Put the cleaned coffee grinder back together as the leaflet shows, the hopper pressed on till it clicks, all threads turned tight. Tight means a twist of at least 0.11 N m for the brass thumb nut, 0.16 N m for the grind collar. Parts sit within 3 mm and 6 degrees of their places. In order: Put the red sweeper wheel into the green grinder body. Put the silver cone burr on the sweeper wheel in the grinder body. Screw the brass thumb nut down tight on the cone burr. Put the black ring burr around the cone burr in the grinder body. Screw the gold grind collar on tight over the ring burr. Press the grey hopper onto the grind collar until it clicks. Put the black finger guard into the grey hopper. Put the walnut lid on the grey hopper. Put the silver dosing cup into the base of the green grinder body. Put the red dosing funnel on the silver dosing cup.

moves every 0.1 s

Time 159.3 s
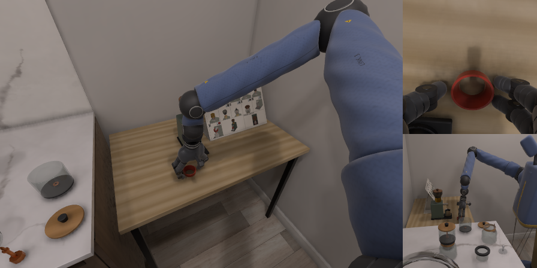C537 R489652384493599516410500456064t500456677i515542678m485543678e587511378 E483537

Rt500505500i500495500m500495500
Rt500505500i500495500m500495500
Rt500505500i500495500m500495500
Rt500505500i500494500m500495500
Rt500501500i500494500m500495500
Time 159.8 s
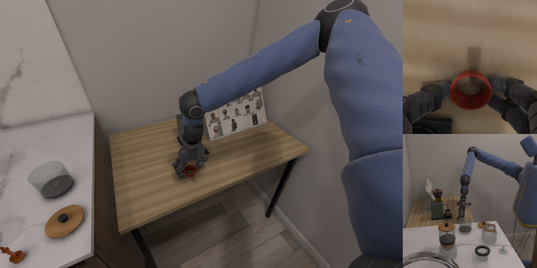C537 R489652384493599516410500456052t500462677i515536679m485536678e587511378 E483537

Rt500504499i500497499m500498500
Rt500508498i500496499m500496499
Rt500512497i500494498m500494498
Ri500493498
Ri500492498m500492498
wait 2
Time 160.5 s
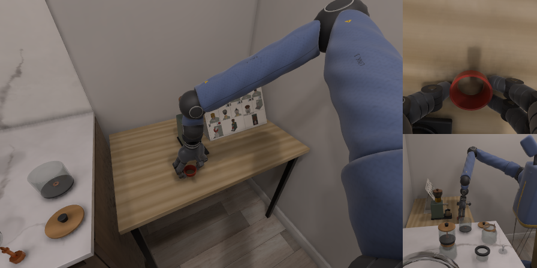C537 R489652384493599516410500456050t500463676i515536678m485536678e587511378 E483537

R501486500
R506472502
R519462512e532481484
R530460523500501500500e542481479
R531466536500502500500e540488481
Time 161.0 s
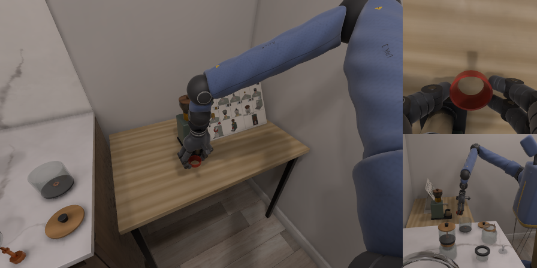C537 R496638390492598516410500457050t500463676i515536678m485536678e599504372 E483537

R523476543500502500500e526497488
R508487538e508500497
R497494526500501499500
R495498512
R498498503
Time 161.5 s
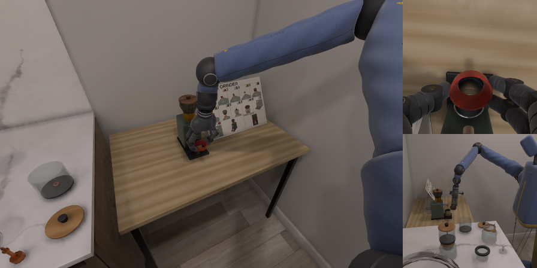C537 R502632406493599515409500459050t500463676i515536678m485536678e603503369 E483537

R500498499
R500498498501500500500
hold
R498499500
R494499508
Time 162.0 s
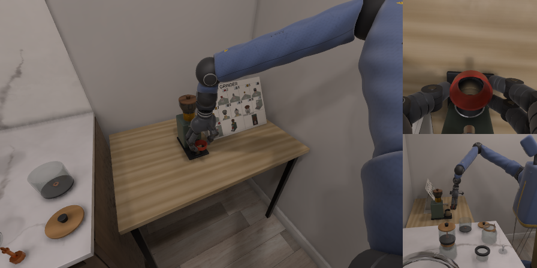C537 R501632406493598516409500459050t500463676i515536678m485536678e603503369 E483537

R491500516
R488500522
R488499522e486503506
R490501517e488503505
R494504511e493506505
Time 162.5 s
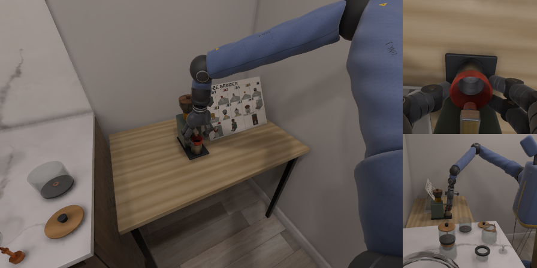C537 R496632416493599515409500459050t500463676i515536678m485536678e596503372 E483537

R497507504e497506504
R499507500e500506503
hold
hold
R499499499
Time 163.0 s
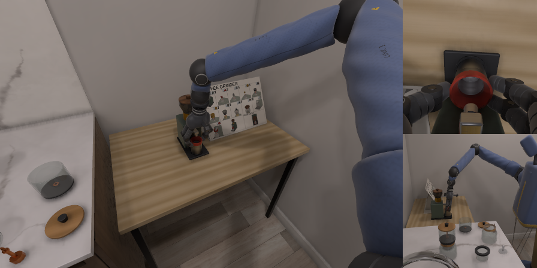C537 R496635418493598516409500459050t500463676i515535678m485536678e595505373 E483537

hold
Rt500508498i500494499m500494499
Rt500503500i500498500m500498500
Rt500499500i500501500m500501500
Rt500498500i500502500m500502500
Rt500497500i500503500m500503500
Rt500496500i500504500m500504500
Rt500492500i500508500m500507500
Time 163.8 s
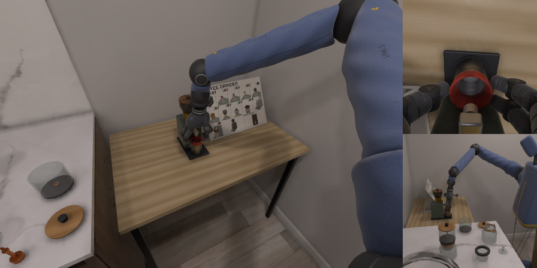C537 R496635418493598516409500459058t500459677i515539678m485540678e595505373 E483537

hold
Rm500505500
hold
hold
hold
R504498489
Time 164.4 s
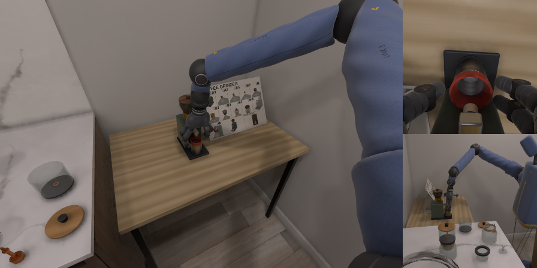C537 R496635418493598516409500459070t500453677i515545678m485545678e595505373 E483537

R509497479t500496500i500504500m500504500
R512493473t500488500i500513500m500513500
R513488471t500481500i500520500m500520500e518495491
R512480471t500484500e518489488
R511471472e520486485
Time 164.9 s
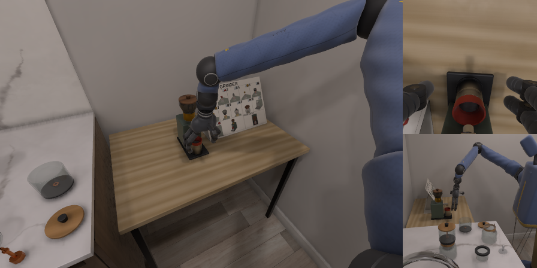C537 R502629404493598517409500459106t500435677i515564678m485564678e604502368 E483537

R511463474e520483483
R510459475m500501500e519481482
R509457476e518481481
R509458477e517482481
R508464481e515485483
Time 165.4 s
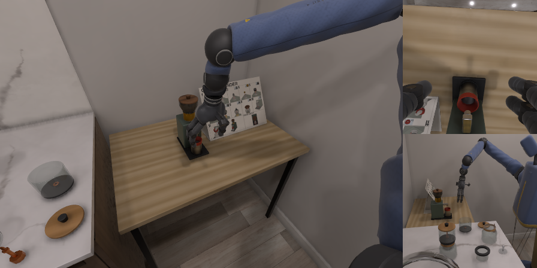C537 R508608391492598517409500459110t500433677i515565678m485565678e614491358 E483537

R506472485
R503484491
hold
hold
hold
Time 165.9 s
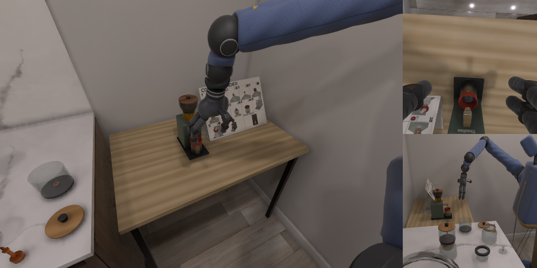C537 R509603389493598516409500459110t500433677i515565678m485565678e617488355 E483537

hold
hold
hold
hold
hold
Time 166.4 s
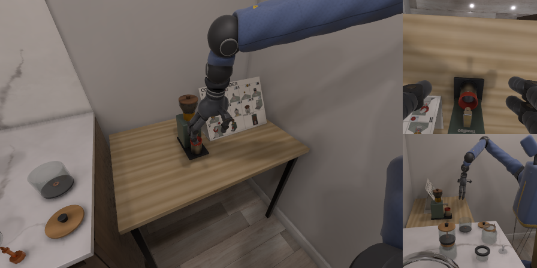C537 R509603389493598516409500459110t500433677i515565678m485565678e617488355 E483537

hold
hold
hold
hold
hold
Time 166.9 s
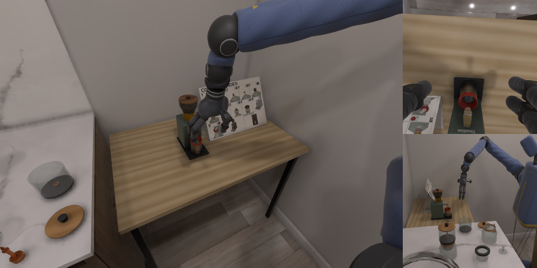C537 R509603389493598516409500459110t500433677i515565678m485565678e617488355 E483537

done
